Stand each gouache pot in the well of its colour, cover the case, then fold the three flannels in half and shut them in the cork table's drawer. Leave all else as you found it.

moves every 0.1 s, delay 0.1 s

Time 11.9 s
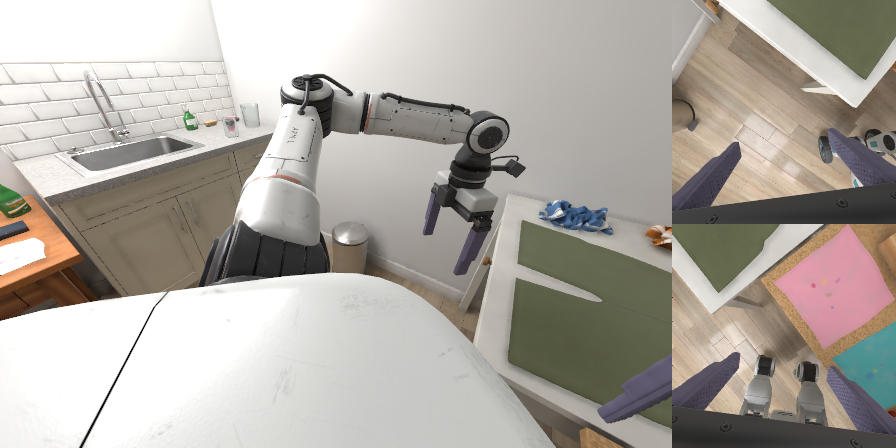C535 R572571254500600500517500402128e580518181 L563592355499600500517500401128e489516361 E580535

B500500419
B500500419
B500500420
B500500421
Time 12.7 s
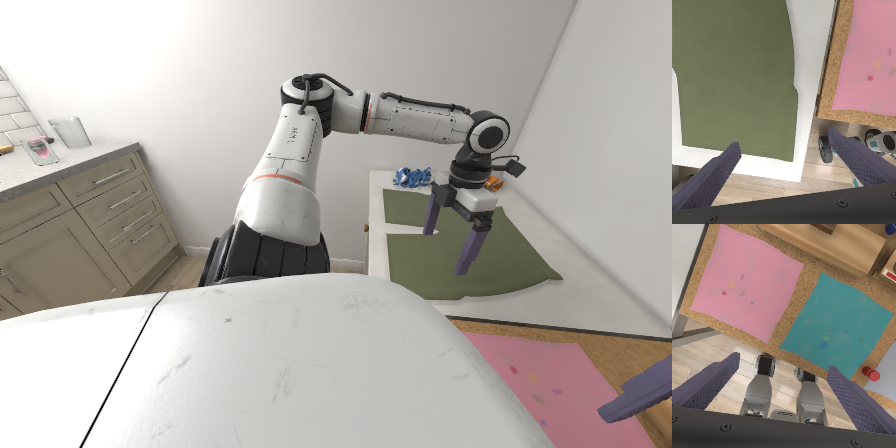C535 R572571254500600500517500402128e580519181 L563592355499600500517500401128e489516361 E580535

B500500440
B500500447
B500500454
B500500461
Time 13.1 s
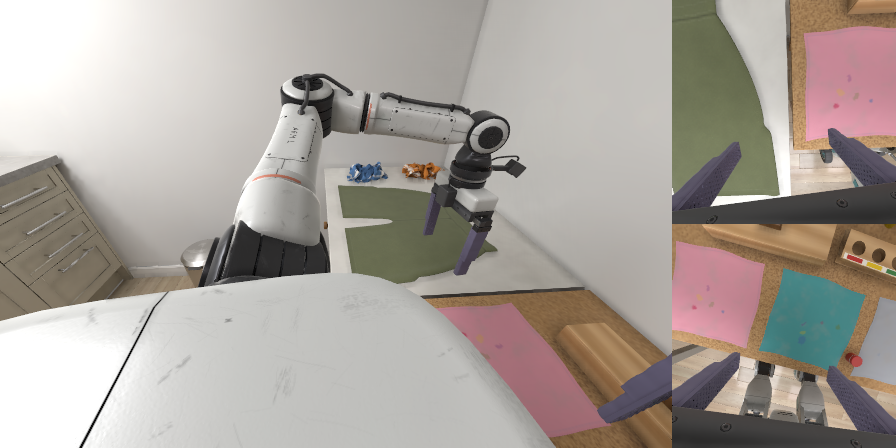C535 R572571254500600500517500402128e580519181 L563592355499600500517500401128e489516361 E580535

B500500468
L499500501 B500500476
R500500501 B500500484
L499501501 B500500492
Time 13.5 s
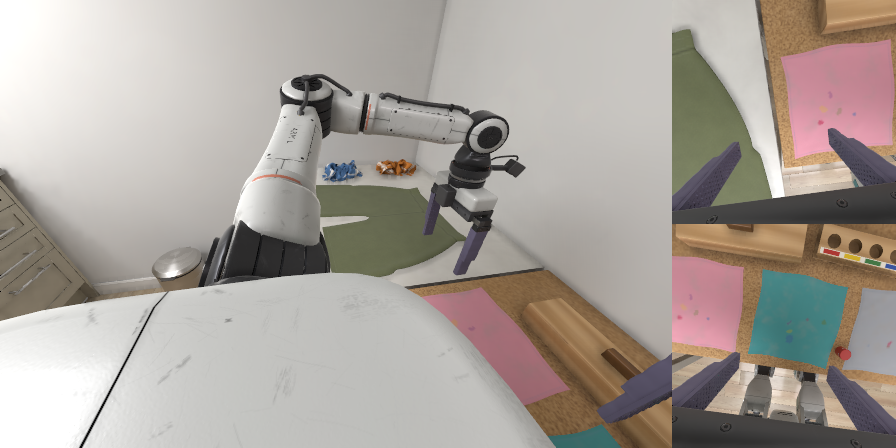C535 R572571254500600500517500402128e580518181 L563591355500600500517500401128e489516361 E580535

hold
hold
hold
hold
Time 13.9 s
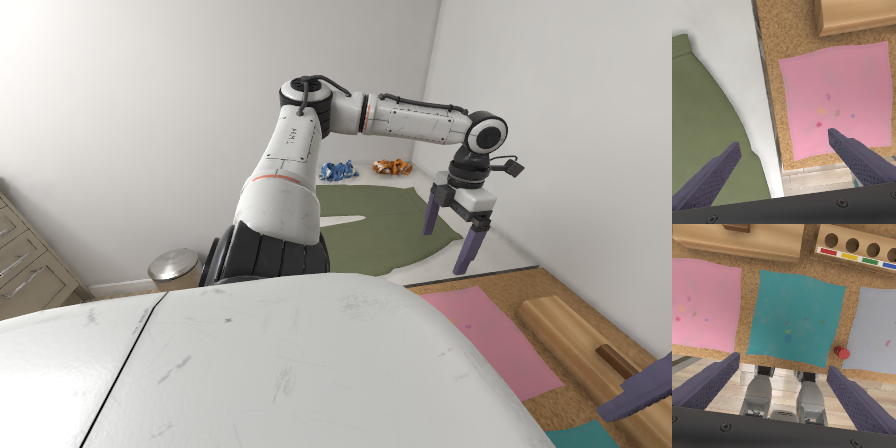C535 R572571254500600500517500402128e580518181 L563592355500600500517500401128e489517361 E580535

E497501
E482504
E455509
E423514
E393520
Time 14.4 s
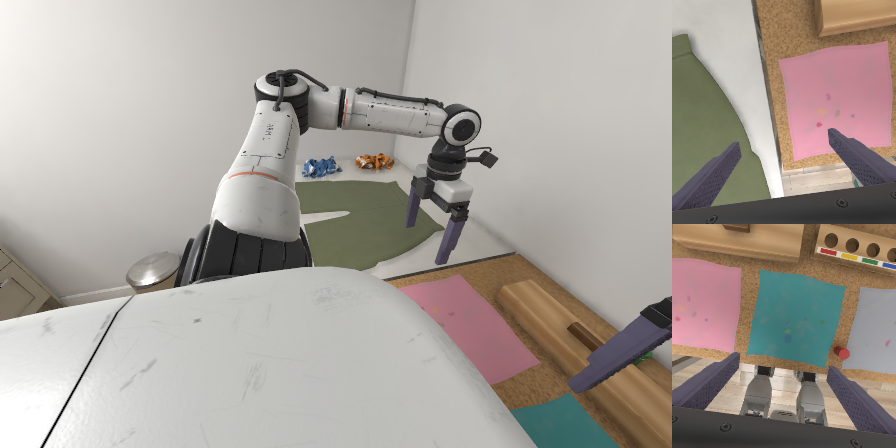C537 R567570266500600500533500405128e586518194 L542591364500600500532500405128e468516358 E571537

E369524
E353528
E346529
E349528
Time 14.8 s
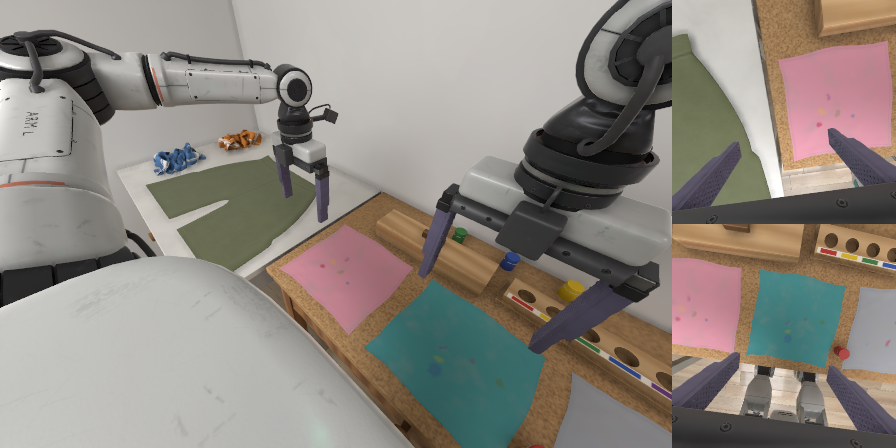C544 R534568298500600500581500441128e591515251 L458589365500600500581500441128e400514318 E536543

E362526
E385522
E414516
E448510
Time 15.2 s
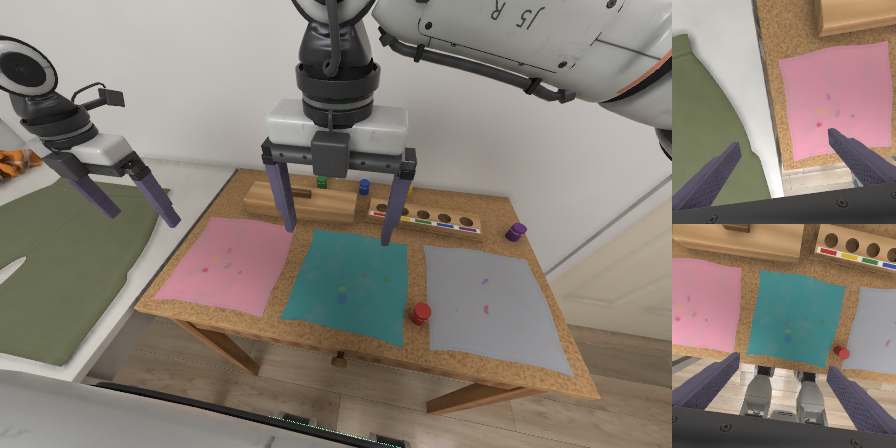C549 R494566307500600500600500491128e567513295 L394587325500600500600500491128e369512255 E505549

hold
hold
hold
hold
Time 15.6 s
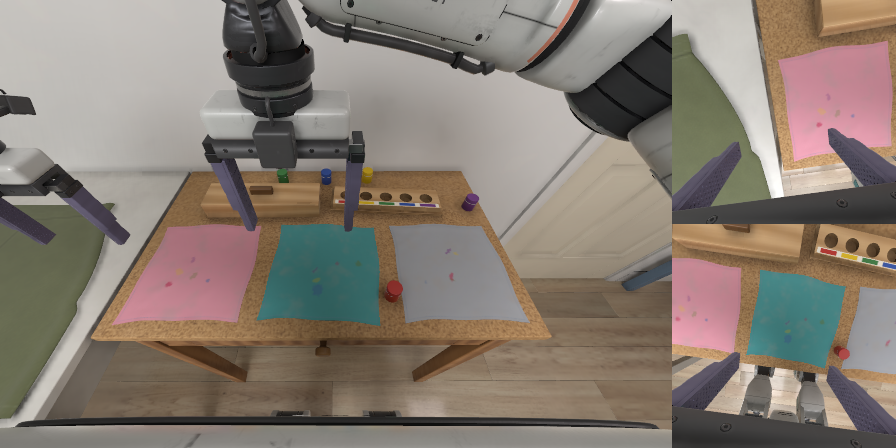C550 R488565306500600500600500500128e561513301 L386586315500600500600500500128e368511243 E500550

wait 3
B509500498
B523500493
B536500490
B540500489
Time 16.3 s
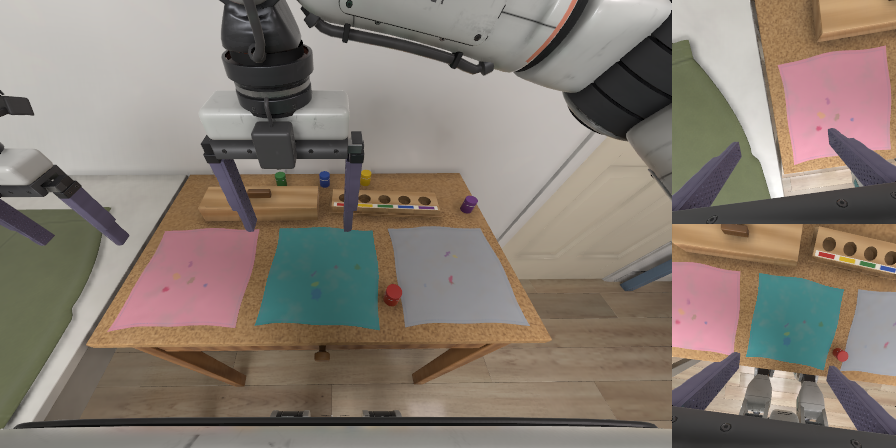C550 R488565307500600500600500500128e561513304 L386586316500600500600500500128e368512246 E500550

B533499491
B516499495
hold
hold
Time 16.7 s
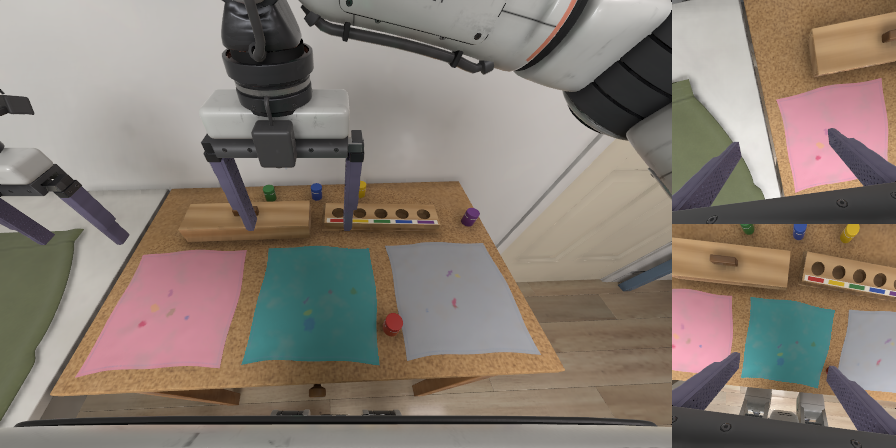C551 R488566306500600499600500500128e561513300 L386586315500600499600500500128e368511242 E500550

hold
hold
hold
hold
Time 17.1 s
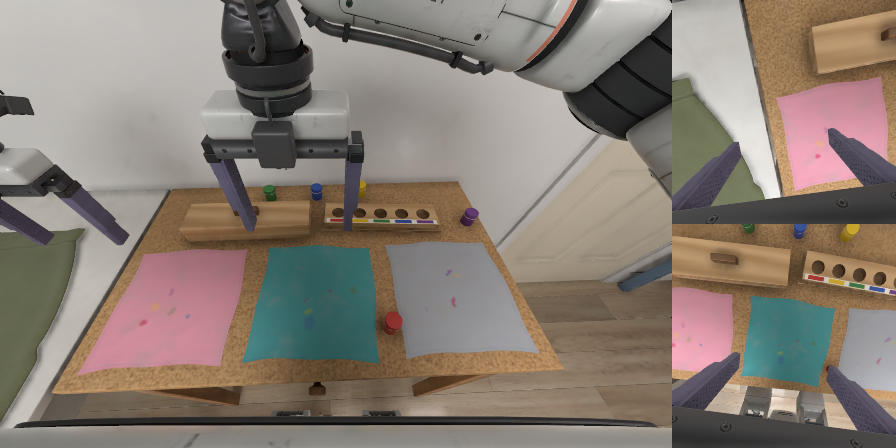C550 R488565306500600500600500500128e561513301 L386586315500600500600500500128e368511243 E500550

R502502499
R506505498500500500492
R511509495
R516513492500499500482
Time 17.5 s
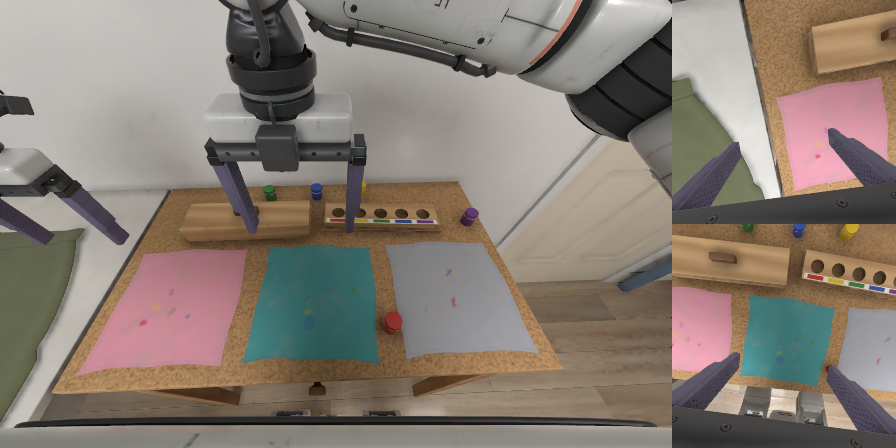C550 R489567306500600500600500500128e564514302 L386586315500600500600500500128e368511243 E500550

R521518490
R525522489500499500479
R528523488
R528524486499499500490
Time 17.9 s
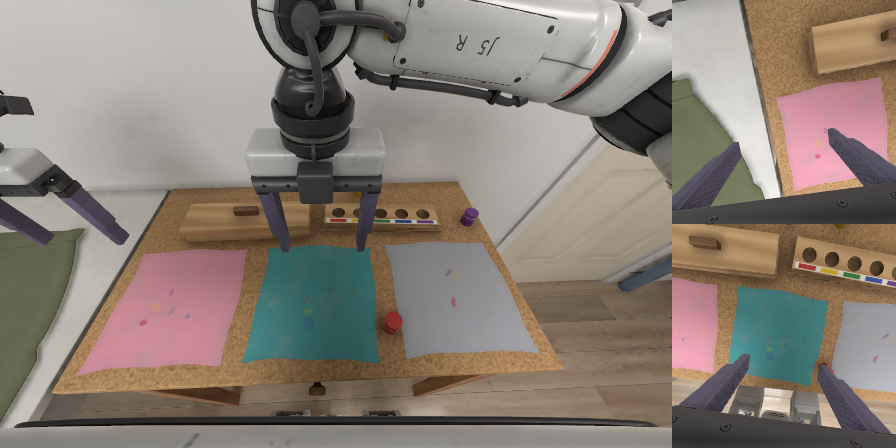C550 R499575301500600501600500501099e575520301 L386586315500600500600500500128e368511243 E500550

R528524486
R529524487500499500490
R528524487
R528524487500499499490
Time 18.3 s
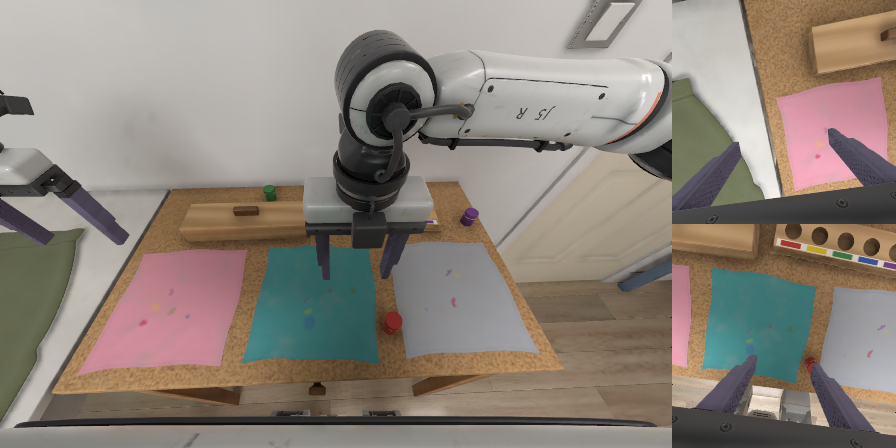C550 R512586295499600501600501503079e589526298 L386586315500600500600500500128e368511243 E500550

R528523487
R527522488499499500493
R523519490
R518515492
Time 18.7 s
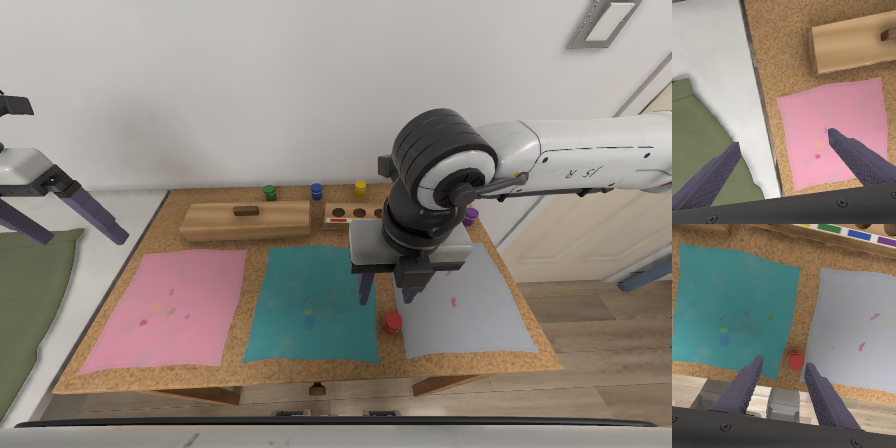C550 R524596290499600500600501504062e600532293 L386586315500600500600500500128e368511243 E500550

R512510494500500499500
R507506496
R503503499
hold
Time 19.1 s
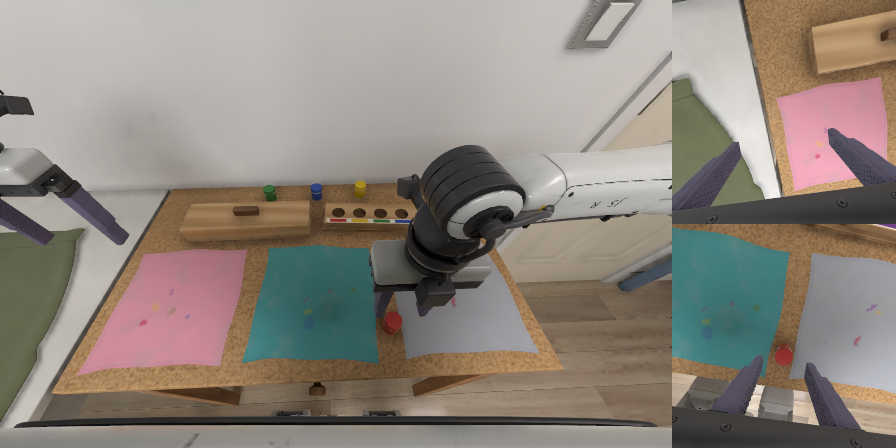C550 R528600287500600500600500504062e604534291 L386586315500600500600500500128e368511243 E500550

hold
hold
R500503500500500500496
R499508500500500500491
R499516499e497504501
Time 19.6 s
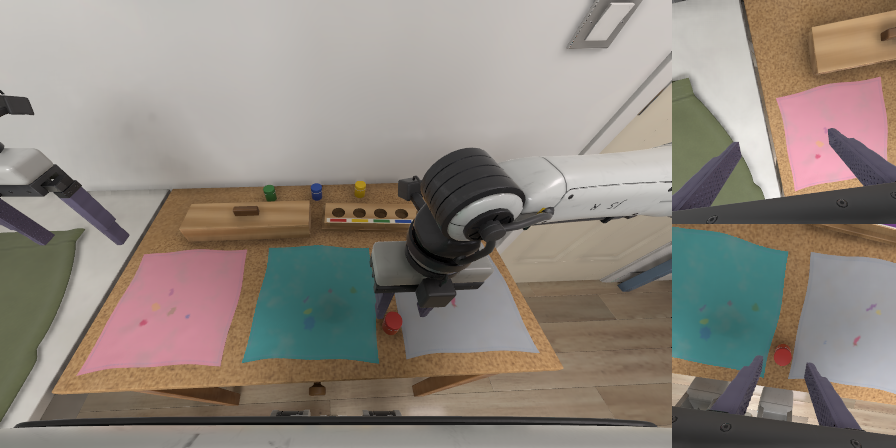C550 R528601287500600500600500504062e603535291 L386586315500600500600500500128e368511243 E500550

R498522499500499500487e498508501
R499524500
R500524500
R500518500
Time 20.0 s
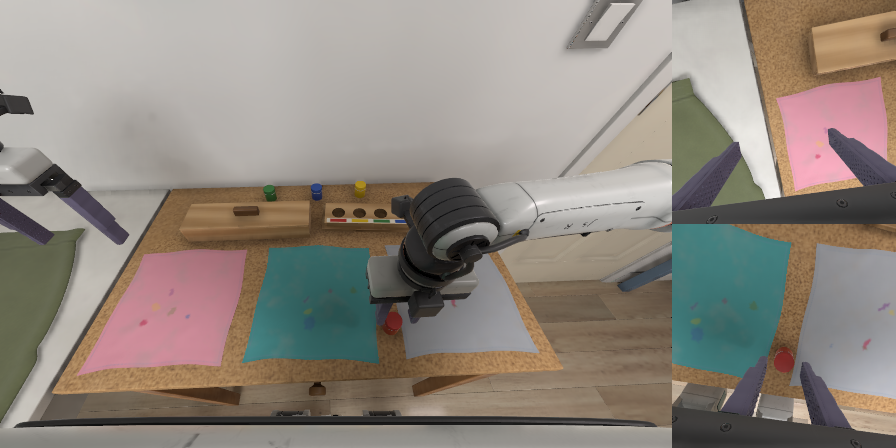C550 R528611287500600500600500505049e603540291 L386586315500600500600500500128e368511243 E500550

R499510500
R500504500
hold
hold
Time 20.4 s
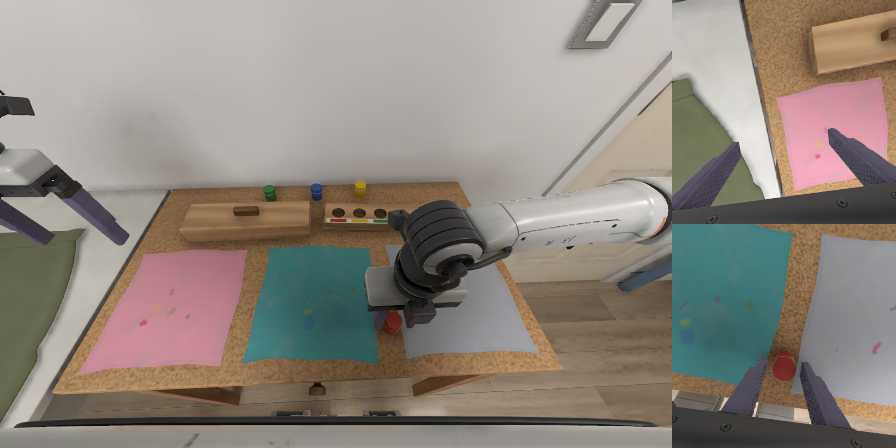C550 R528615287500600500600500505049e603542291 L386587315500600500600500500128e368511243 E500550

R500500500
R500500500500500500497
hold
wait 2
R500500500500500500497
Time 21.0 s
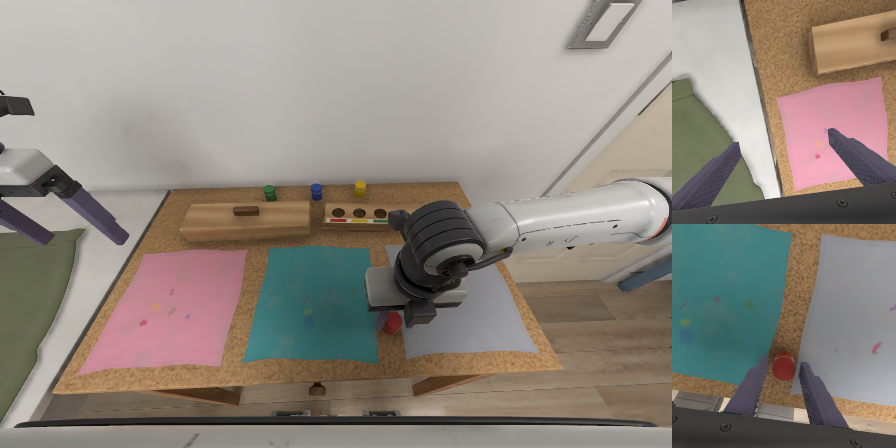C550 R528615287500600500600500505046e603542291 L386587315500600500600500500128e368511243 E500550

hold
R500500500500500500497
hold
R500500500500500500497
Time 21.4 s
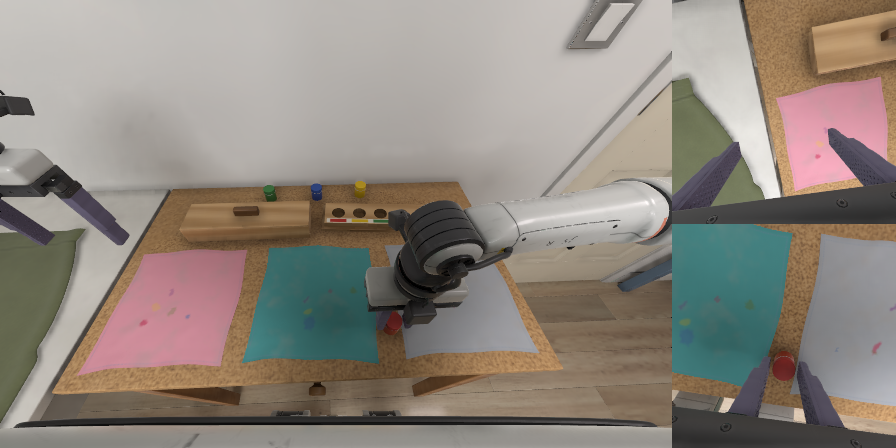C550 R528615287500600500600500505040e603542291 L386587315500600500600500500128e368511243 E500550

hold
R500500500500500500497
hold
R500500500500500500497
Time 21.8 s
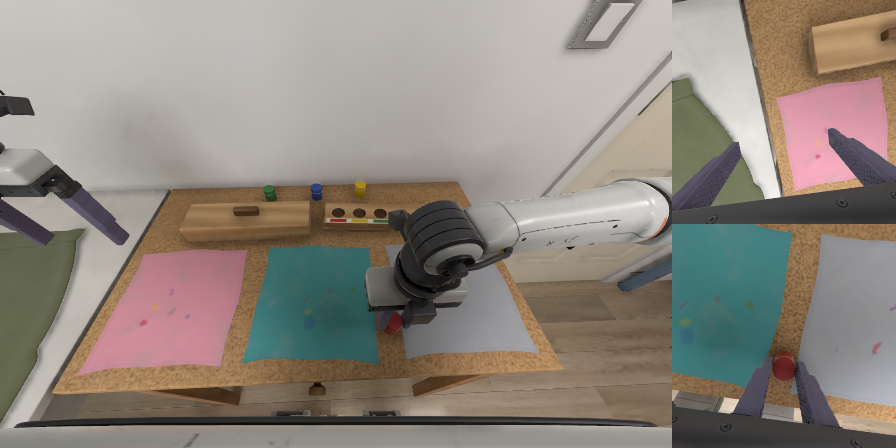C550 R528615287500600500600500505034e603542291 L386587315500600500600500500128e368511243 E500550

hold
R500500500500500500497
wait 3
R500496500
R500491501
R500484502501501500500
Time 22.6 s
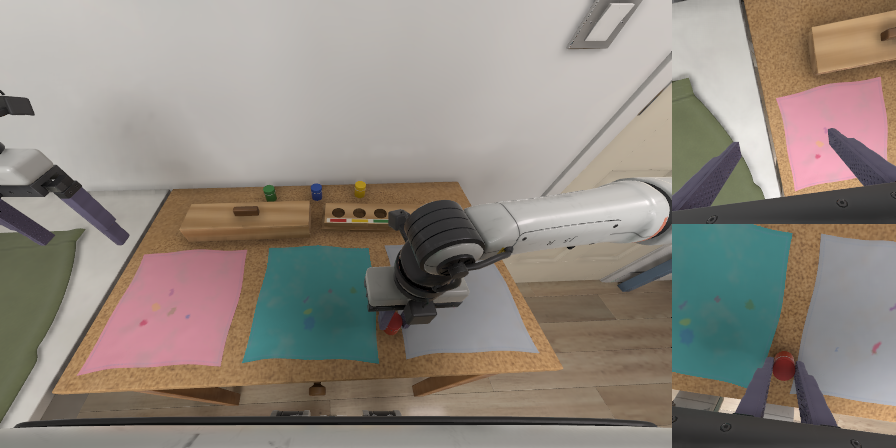C550 R528614287500600500600500505031e603541291 L386587315500600500600500500128e368511243 E500550

R499478504
R498480508
R497486513
R493491520
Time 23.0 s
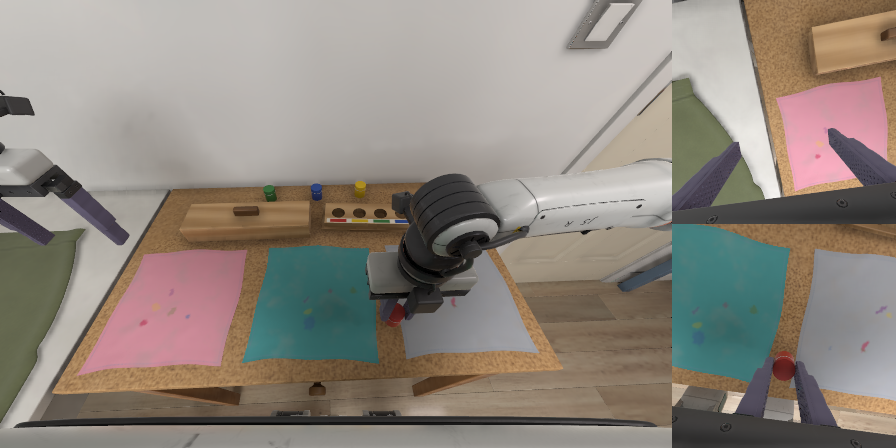C550 R527606290500600501600500504031e602536292 L386587315500600500600500500128e368511243 E500550

R489492527
R486493534
R483494538
R482495542
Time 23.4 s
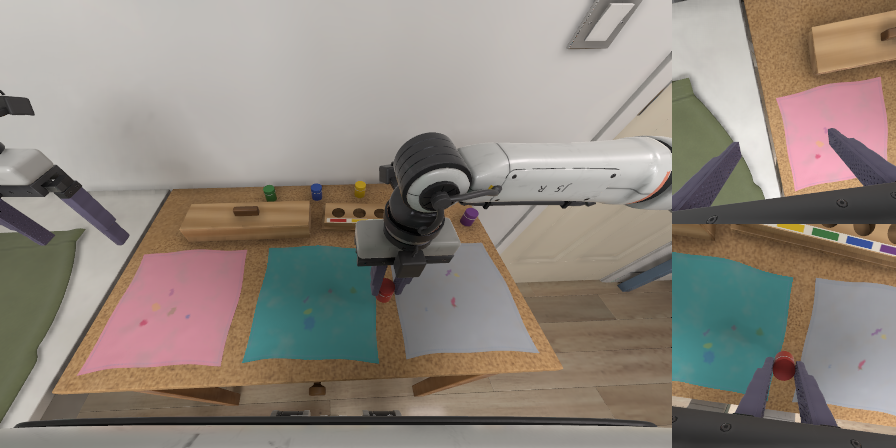C550 R522602303500600500600500504031e596535296 L386587315500600500600500500128e368511243 E500550

R481495545
R481496545
R481498545
R483499543
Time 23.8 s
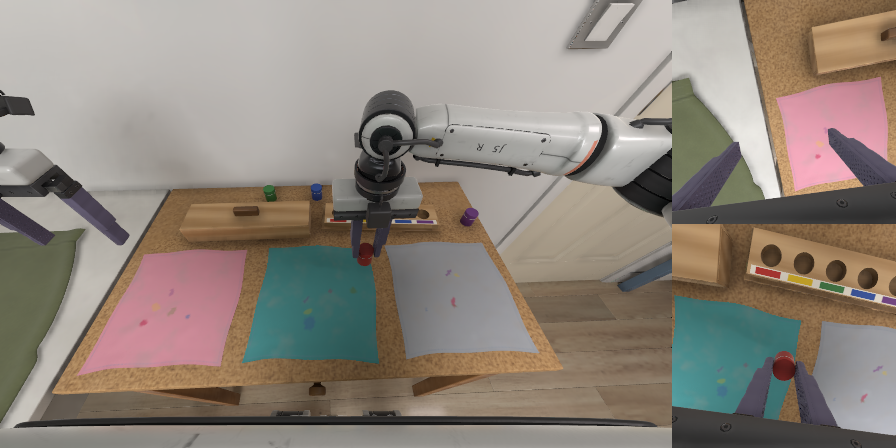C550 R514601322500600500600500504031e584534300 L386587315500600500600500500128e368511243 E500550

R485499541
R487501540
R489504539501500500500
R490506537
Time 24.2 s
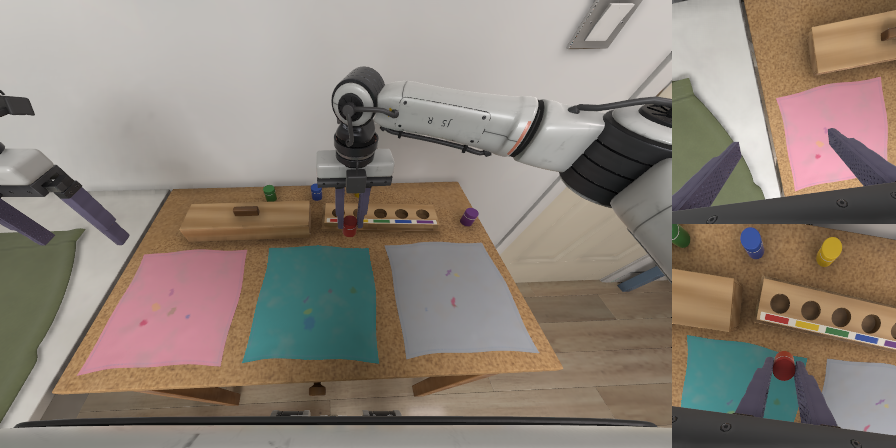C550 R508601340500600500600500504031e571534303 L386587315500600500600500500128e368511243 E500550

R490507535
R491507531
R493507525
R496505517
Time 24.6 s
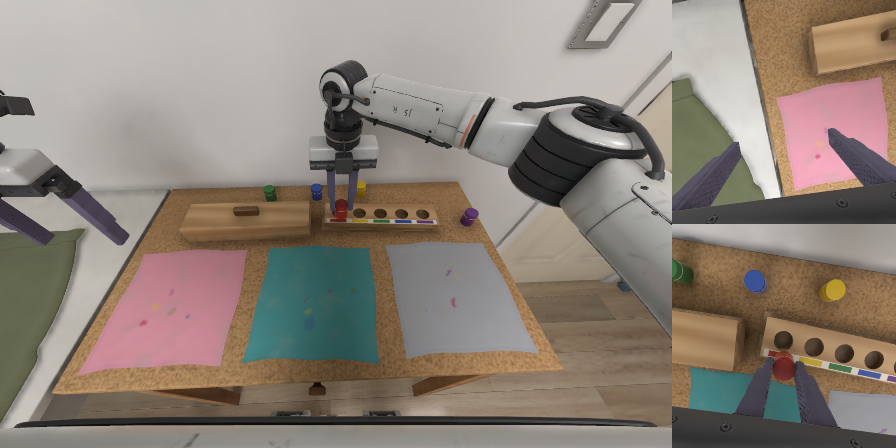C550 R504603354500600499600500504031e558535304 L386587315500600500600500500128e368511243 E500550

R498503510
R499501505
hold
R500500501
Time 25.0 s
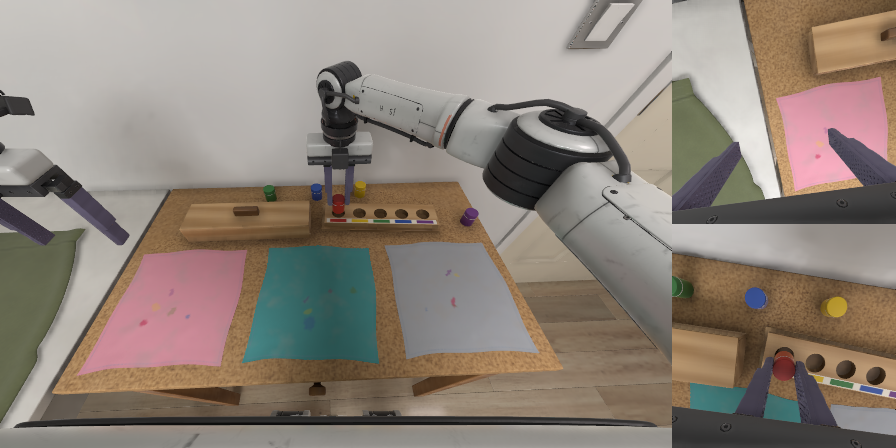C550 R503605358500600500600500504031e555536304 L386587315500600500600500500128e368511243 E500550

hold
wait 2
R500500500
R500501500
R500503500
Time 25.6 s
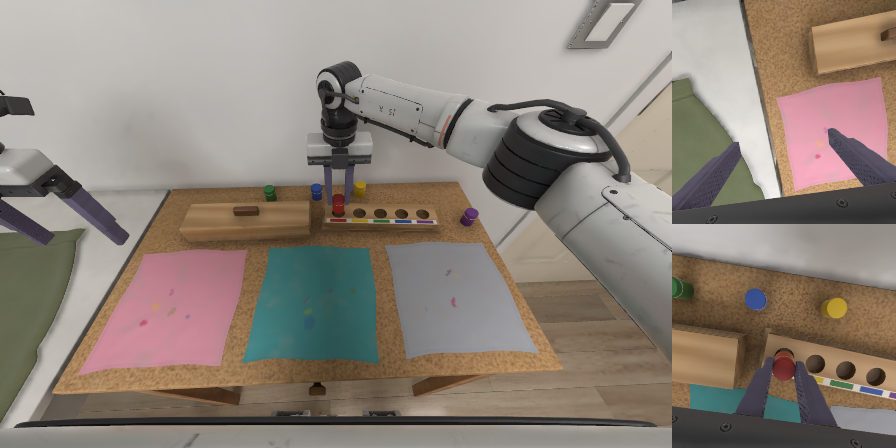C550 R503605358500600500600500504031e555536304 L386587315500600500600500500128e368511243 E500550

R500504500
R500505500
R500505500
R500506500
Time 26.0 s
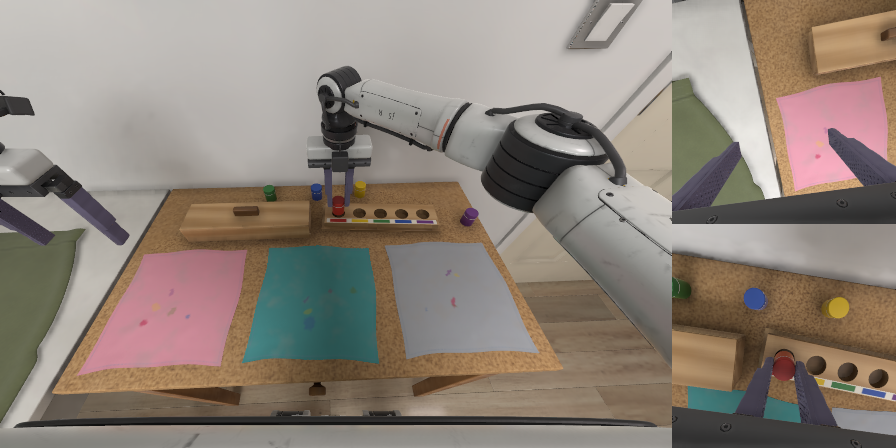C550 R503607358500600500600500504031e555537304 L386587315500600500600500500128e368511243 E500550

R500506500
R501505500
R501505500
R500506500
